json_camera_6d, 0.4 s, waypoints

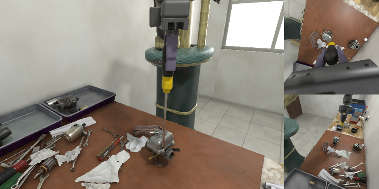R 61 -72 382, 1 91 41, -2 41 -91, 33. Camera 437, -3 -91 -41
{"arm": {"position": [0.061, -0.072, 0.382], "rotation": [1.000, -0.006, -0.021, -0.017, 0.415, -0.910], "gripper": 0.033}}

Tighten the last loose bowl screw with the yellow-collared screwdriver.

{"arm": {"position": [0.061, -0.071, 0.381], "rotation": [0.812, 0.238, -0.533, -0.584, 0.340, -0.737], "gripper": 0.023}}
